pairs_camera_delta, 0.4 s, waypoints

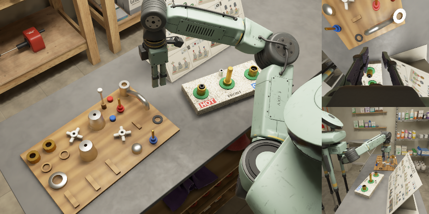R -14 -98 1072, 2 60 80, -31 -76 58, 36. Base. Camera 943, -1 -60 -80

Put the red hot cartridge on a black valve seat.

position x=-128 y=+54 z=+7 rotation rx=-0.4 ry=-14.2 rz=-18.6 | base forward=+0 left=+0 turn_left=+0.0
